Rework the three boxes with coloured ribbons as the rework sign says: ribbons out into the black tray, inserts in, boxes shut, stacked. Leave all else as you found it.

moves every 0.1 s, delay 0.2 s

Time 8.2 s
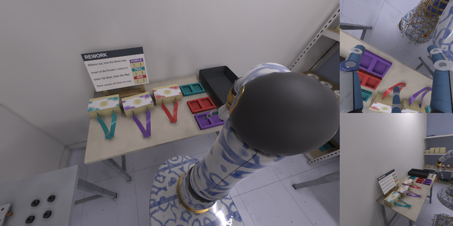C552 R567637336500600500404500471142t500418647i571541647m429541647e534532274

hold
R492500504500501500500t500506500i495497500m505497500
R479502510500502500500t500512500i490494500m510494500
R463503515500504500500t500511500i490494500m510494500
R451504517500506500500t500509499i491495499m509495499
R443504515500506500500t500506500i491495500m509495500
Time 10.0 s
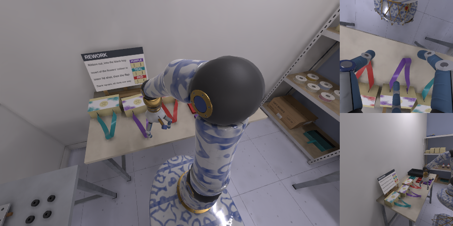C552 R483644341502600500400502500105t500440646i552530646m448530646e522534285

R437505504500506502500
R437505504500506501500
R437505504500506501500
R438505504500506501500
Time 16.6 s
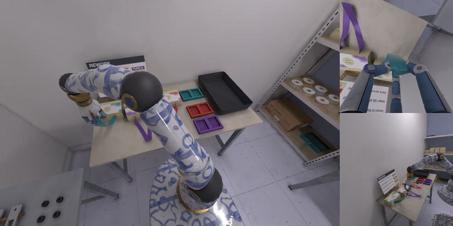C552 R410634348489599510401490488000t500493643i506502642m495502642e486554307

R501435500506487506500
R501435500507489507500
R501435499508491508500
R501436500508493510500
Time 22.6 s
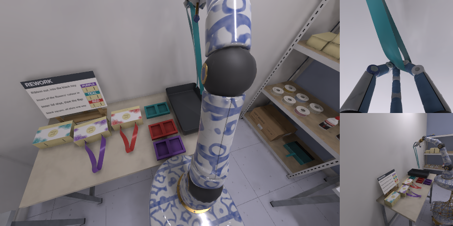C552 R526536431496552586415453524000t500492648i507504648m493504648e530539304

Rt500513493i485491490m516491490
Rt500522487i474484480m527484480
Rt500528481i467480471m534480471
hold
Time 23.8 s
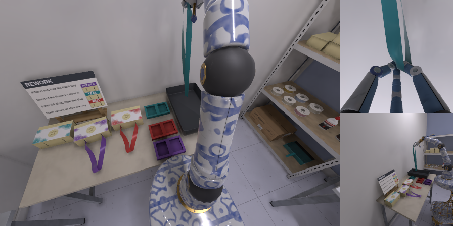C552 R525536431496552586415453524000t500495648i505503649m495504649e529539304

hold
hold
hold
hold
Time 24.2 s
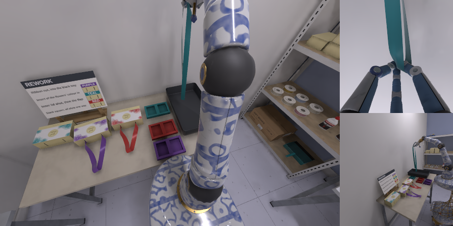C552 R525536431496552586415453524000t500495648i505503649m495504649e529539304

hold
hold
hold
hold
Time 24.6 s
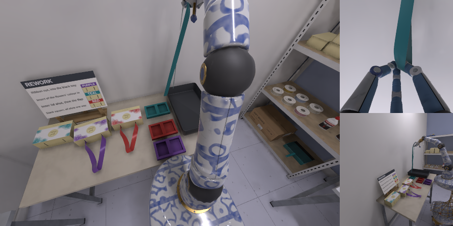C552 R525536431496552586415453524000t500495648i505503649m495504649e529539304

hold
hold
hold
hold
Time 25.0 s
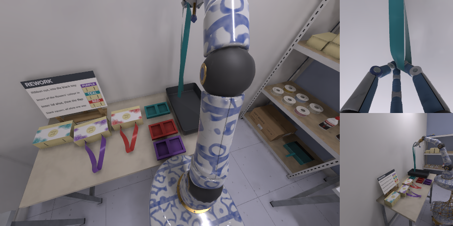C552 R525536431496552586415453524000t500495648i505503649m495504649e529539304

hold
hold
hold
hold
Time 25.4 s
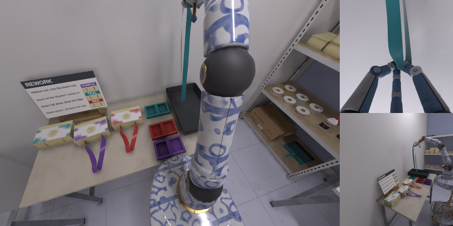C552 R525536431496552586415453524000t500495648i505503649m495504649e529539304

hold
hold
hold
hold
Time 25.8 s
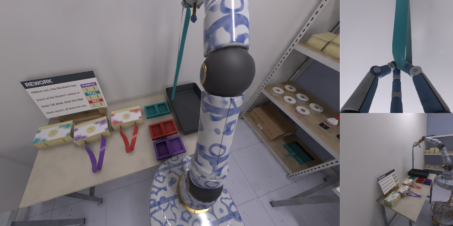C552 R525536431496552586415453524000t500495648i505503649m495504649e529539304

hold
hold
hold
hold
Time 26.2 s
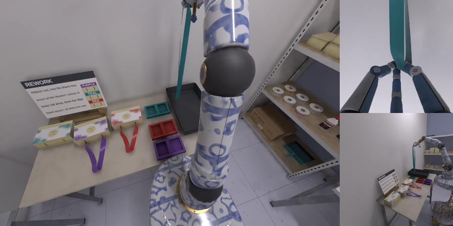C552 R525536431496552586415453524000t500495648i505503649m495504649e529539304

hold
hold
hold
R514502501501504500500
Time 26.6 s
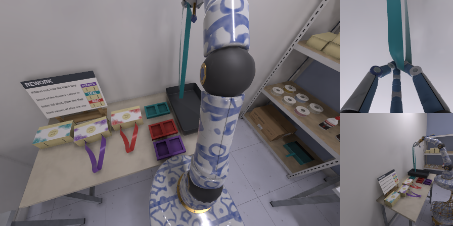C552 R525536431496552586415453524000t500495648i505503649m495504649e529539304

R527507502500507499500
R522527502493505499500
R511549501485502500500
R503560500482501500500
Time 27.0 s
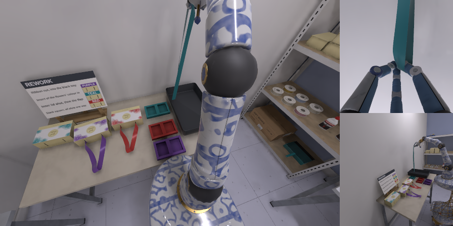C552 R532539431501552585416454530000t500495648i505503649m495504649e530539303

R502563498481501500500
R502562495482500501500
R502562493483500501500
R503562489484501500500
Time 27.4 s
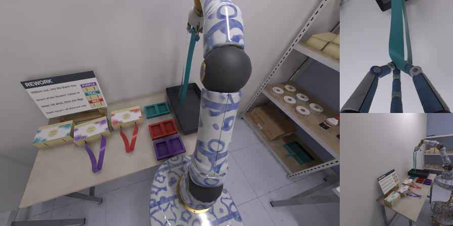C552 R534565431502573569417463542000t500495648i505503649m495504649e530541308

R504561486485501500500
R506560483486501501500
R507559481487502501500
R507559480487502501500
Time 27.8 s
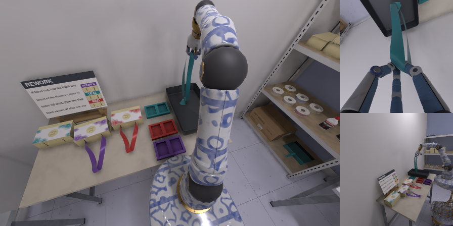C552 R536592425502586551418472550000t500495648i505503649m495504649e531543312

R506559479488502501500
R507559479488502501500
R507558479488501501500
R507558479488501501500
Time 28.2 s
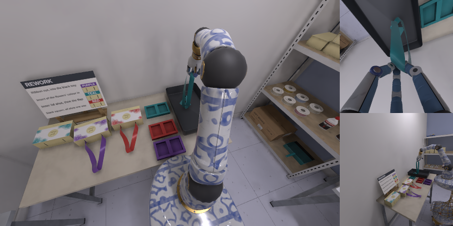C552 R539619416502594535420481557000t500495648i505503649m495504649e532544314

R507559479488502500500
R507559479488502500500
R506559480488502501500
R506558480489502501500
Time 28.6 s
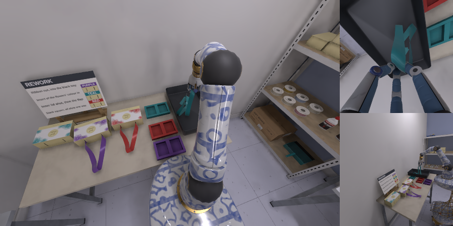C552 R542644406502598517421490561000t500495648i505503649m495504649e533548320

R506556482490501501500
R505550487494501500500
R503544492497501500500
R501535495
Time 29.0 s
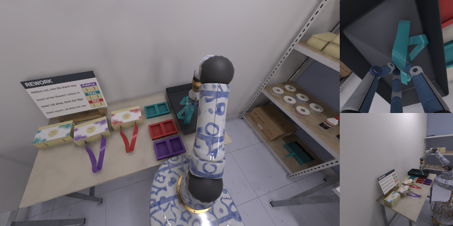C552 R544669398500600502423499563000t500495648i505503649m495504649e535557331

R500527497
R500515499
hold
hold
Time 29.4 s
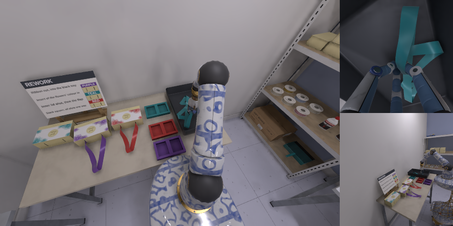C552 R545684396500600500423500564000t500495648i505503649m495504649e536564337

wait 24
R500499499t500526483i469482474m531481473
R500497500t500511492i482489485m518489485
R500490500t500479501i514508499m486507499
R500481500t500453500i542524499m459523499
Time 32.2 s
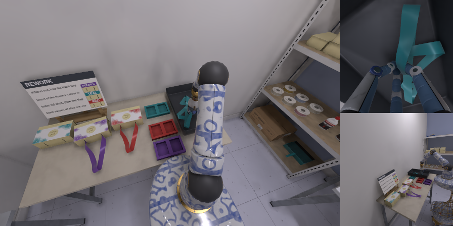C552 R545684396500600501423500564000t500495648i505503649m495504649e536565337

R500467500t500450500m454527499
R497456498
R482460488499497500500t500483497i518511497
R465472477499495500500
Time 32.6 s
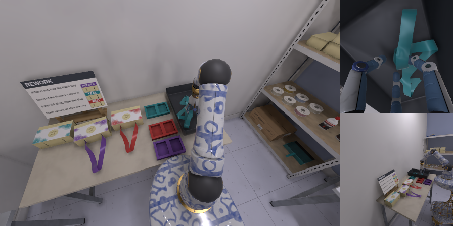C552 R545675396500600501423500564066t500456649i534520649m466520649e536560334

R453486471499494500500t500497499
R448495468499493500500
R444499470500493500500i501500500
R442500473500493500500
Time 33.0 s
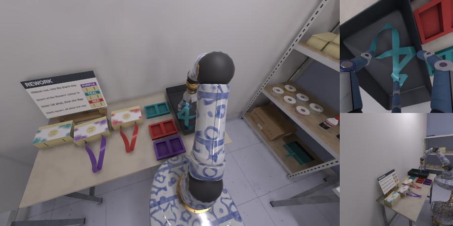C552 R532663388500600501420500559104t500439647i551530647m448530647e530550323

R441500477499493500500
R440501480499493500500
R440500480499493501500
R441500478499493501500
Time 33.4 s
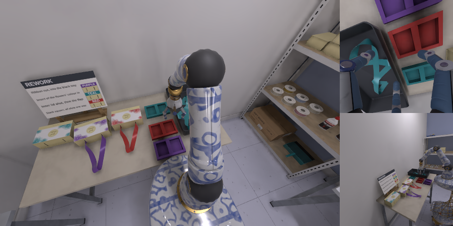C552 R507663376501600501414500551105t500440647i552530647m448530647e521546317

R443500474500494501500
R444500471500494500500
R447500467500494500500
R449500464500493501500
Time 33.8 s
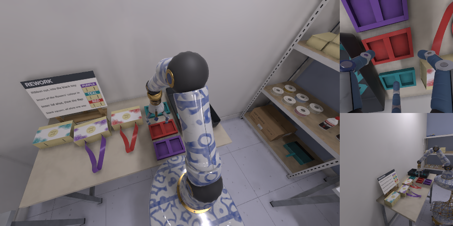C552 R482663367501600500409500542105t500440647i552530647m448530647e511546313

R451500460500493501500
R454500457499494501500
R458501457499494500500
R463500458500494500500e481501484
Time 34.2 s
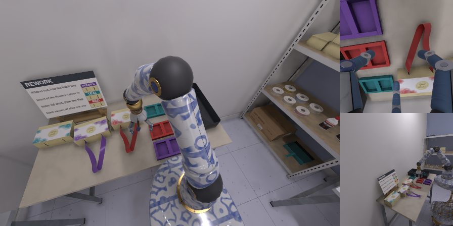C552 R459663352500600501406500533105t500440647i552530647m448530647e502546308

R471500465500495501500e485500486
R481500475499496501500e491501491
R491500488e496501497
hold
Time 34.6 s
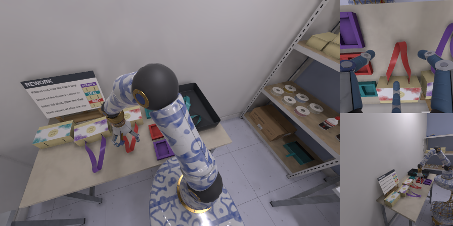C552 R443663335500600501403500525105t500440647i552530647m448530647e495546302

hold
hold
hold
R500515501t500506500i495497500m505497500
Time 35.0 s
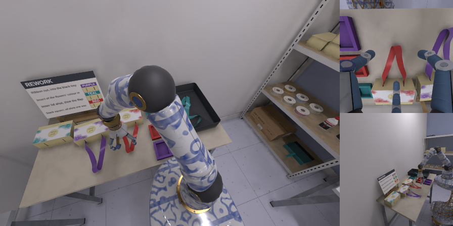C552 R440663331500600500403500523105t500440647i552530647m448530647e493547301

R500531501t500512500i490494500m509494500
R500541502t500512500i490494500m510494500
R500543502i490494500m510494500
R500541501t500504500i490494500m510494500
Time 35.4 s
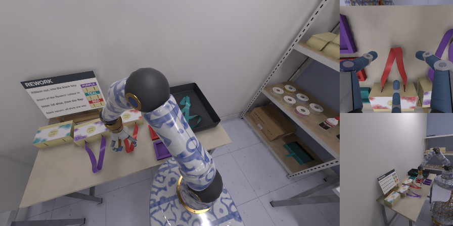C552 R440672332500600500403500523091t500448647i546527647m454527647e490549303

R500535501t500503500i490494500m510494500
R500526500t500508500i489494500m510494500
R500518500t500512500i489494500m511494500
R501510500t500512500i489494500m511494500
